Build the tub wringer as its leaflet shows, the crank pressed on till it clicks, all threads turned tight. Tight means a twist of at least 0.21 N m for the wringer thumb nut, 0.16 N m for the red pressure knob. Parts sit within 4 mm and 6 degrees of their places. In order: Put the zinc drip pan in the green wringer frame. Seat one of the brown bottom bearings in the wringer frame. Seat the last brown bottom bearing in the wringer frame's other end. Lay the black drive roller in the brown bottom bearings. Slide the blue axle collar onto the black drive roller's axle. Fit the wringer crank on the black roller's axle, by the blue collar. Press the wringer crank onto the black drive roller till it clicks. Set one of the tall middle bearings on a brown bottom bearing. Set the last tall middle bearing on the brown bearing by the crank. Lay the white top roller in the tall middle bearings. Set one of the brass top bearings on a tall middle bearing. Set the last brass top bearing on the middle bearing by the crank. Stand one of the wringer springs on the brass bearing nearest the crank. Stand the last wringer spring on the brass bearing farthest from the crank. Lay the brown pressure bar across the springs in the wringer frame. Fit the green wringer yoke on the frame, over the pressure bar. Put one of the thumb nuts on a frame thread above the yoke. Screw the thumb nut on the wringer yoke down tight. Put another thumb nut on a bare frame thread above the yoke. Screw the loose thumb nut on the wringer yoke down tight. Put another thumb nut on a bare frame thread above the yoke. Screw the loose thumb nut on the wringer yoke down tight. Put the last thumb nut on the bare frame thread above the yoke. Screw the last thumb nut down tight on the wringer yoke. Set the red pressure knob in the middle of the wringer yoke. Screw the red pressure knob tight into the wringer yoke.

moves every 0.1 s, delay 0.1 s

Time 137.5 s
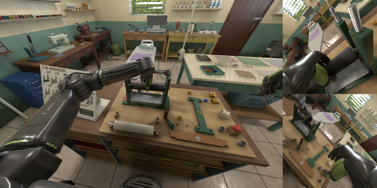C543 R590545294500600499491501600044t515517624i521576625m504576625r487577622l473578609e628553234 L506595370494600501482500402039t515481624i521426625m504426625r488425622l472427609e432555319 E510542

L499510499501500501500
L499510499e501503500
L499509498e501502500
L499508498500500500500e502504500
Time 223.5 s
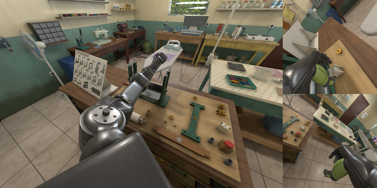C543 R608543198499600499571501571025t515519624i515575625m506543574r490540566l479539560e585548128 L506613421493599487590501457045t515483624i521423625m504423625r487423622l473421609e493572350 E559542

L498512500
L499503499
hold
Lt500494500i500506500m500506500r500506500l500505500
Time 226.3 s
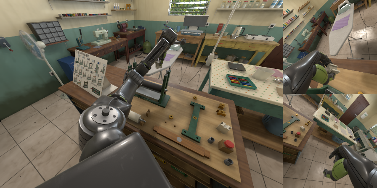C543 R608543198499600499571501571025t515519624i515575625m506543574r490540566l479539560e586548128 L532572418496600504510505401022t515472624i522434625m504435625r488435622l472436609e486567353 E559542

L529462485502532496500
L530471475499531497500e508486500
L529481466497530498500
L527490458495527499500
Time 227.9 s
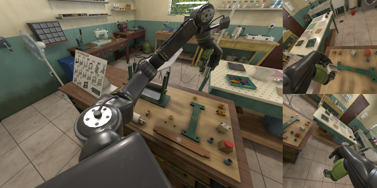C543 R608543198499600499571501571025t515519624i515575625m506543574r490540566l479539560e585548127 L575554351489598484401488494022t515472624i522434625m504435625r488435622l472436609e501554350 E559542

L520494450506531493500e525500489
L522495451506531492500e526500487
L522495452506530491500
L522495452506530491500
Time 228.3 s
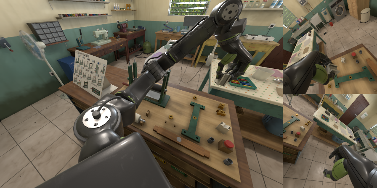C543 R608543198499600499571501571025t515519624i515575625m506543574r490540566l479539560e585548128 L583552329494600498408495539022t515472624i522434625m504435625r488435622l472436609e511553345 E559542

L521496454505529491500
L517496462504524492500
L512497473503517494500
L505498487502509497500
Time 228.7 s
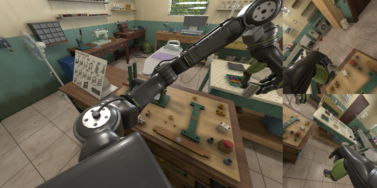C543 R608544198499600499571501571025t515519624i515575625m506543574r490540566l479539560e585548128 L593550311507600506432501573022t515472624i522434625m504435625r488435622l472436609e522552338 E559542

hold
L498499501
hold
hold
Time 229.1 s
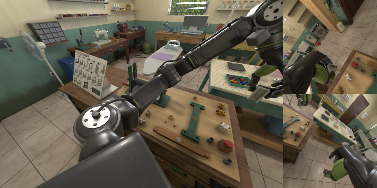C543 R608544198499600499571501571025t515519624i515575625m506543574r490540566l479539560e585548128 L595550307510599507438501578022t515472624i522434625m504435625r488435622l472436609e524552336 E559542

hold
hold
L498499501
hold
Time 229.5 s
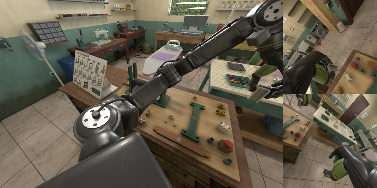C543 R608544198499600499571501571025t515519624i515575625m506543574r490540566l479539560e585548128 L595550307510599507438501578022t515472624i522434625m504435625r488435622l472436609e524552336 E559542

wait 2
B500501500
B497506504
B492517512
Lt501483495m501505498r500502500 B487529520
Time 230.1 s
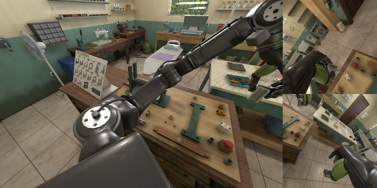C542 R608544198499600499571501571025t515519624i515575625m506543574r490540566l479539560e584548128 L595550307510599507438501578022t515472624i522434625m504435625r488435622l472436609e523552336 E559542

B482540528
B478549534
B475555537
Lt501482494r500504499 B473557539
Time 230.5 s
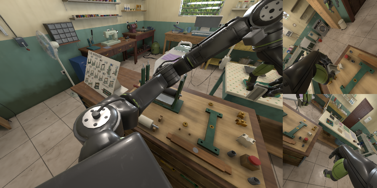C542 R606543199500600499571501571025t515519624i515575625m506543574r490540566l479539560e585547129 L594550308510599507437501578022t515472624i522434625m505435625r487435622l472436609e522552337 E559542

B473557540
B475554538
Lt501481494i499511497 B477549534
Lt501480494 B481540528
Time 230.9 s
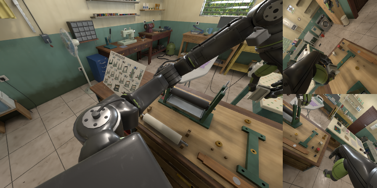C543 R608543198499600499571501571025t515519624i515575625m506543574r490540566l479539560e585548127 L595550307510599507438501578022t516472624i522434625m505435624r487436622l472436609e524552335 E559542

B486530521
B492519514
B497508506
hold
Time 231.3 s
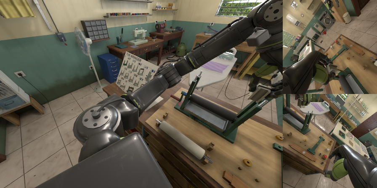C543 R608543198500600499571501571025t515519624i515575625m506543574r490540566l479539560e587548126 L596550307511599506438502578022t516472624i521434625m505435624r487436622l472436609e526552334 E559542

hold
hold
hold
hold
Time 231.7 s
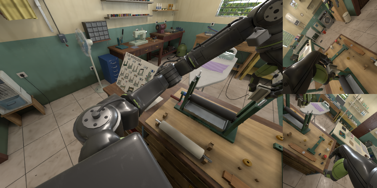C542 R608544198499600499571501571025t515519624i515575625m506543574r490540566l479539560e584548128 L595550307510599507438501578022t516472624i521434625m505435624r487436622l472436609e523552336 E559542

hold
L499499500
Lt500481494
hold
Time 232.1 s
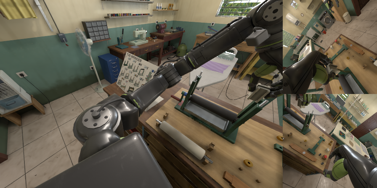C543 R608543198500600499571501571025t515519624i515575625m506543574r490540566l479539560e585548128 L595550307510599507438501578022t516472624i521434625m505435624r487436622l472436609e524552335 E559542

E497500
E481500
E451500
E417500
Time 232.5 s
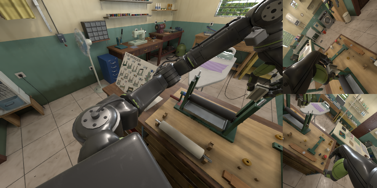C543 R608544200499600499569501572025t515519624i515575625m506543574r490540566l479539560e587548130 L593550309510599507436501577022t516472624i521434625m505435624r487436622l472436609e522552336 E558542

E388500
E373500
E375500
E393500
